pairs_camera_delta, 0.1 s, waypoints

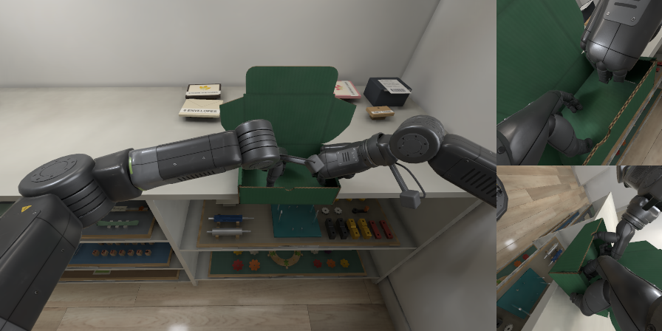R 200 32 564, 6 30 95, -100 5 5, 3, tips 16 32 123, 26 50 124, 7 50 124, -10 43 58, -21 41 52. L 68 39 577, 1 71 70, -37 66 -66, 60, tips 15 -11 124, 24 -84 125, 6 -87 125, -10 -40 65, -21 -39 59. Base. Head 0 36. Camera 1273, 0 -71 -71

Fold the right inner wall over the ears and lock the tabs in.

R: position x=+2 y=+0 z=+0 rotation rx=-0.2 ry=-0.1 rz=+0.1 grip=-3 thumb thumb_x=+4 thumb_y=+38 thumb_z=-19 index index_x=-7 index_y=-17 index_z=-9 middle middle_x=-2 middle_y=-13 middle_z=-7 ring ring_x=+0 ring_y=+0 ring_z=-2 little little_x=+0 little_y=+1 little_z=-1 | L: position x=-1 y=+8 z=+4 rotation rx=-1.0 ry=-0.5 rz=+0.3 grip=+1 thumb thumb_x=+0 thumb_y=+2 thumb_z=+1 index index_x=+0 index_y=-1 index_z=+0 middle middle_x=+0 middle_y=+2 middle_z=+0 ring ring_x=+0 ring_y=+0 ring_z=-1 little little_x=+0 little_y=+0 little_z=+0 | base forward=+0 left=+0 turn_left=+0.0 | head pan=+0.1 tilt=+0.0
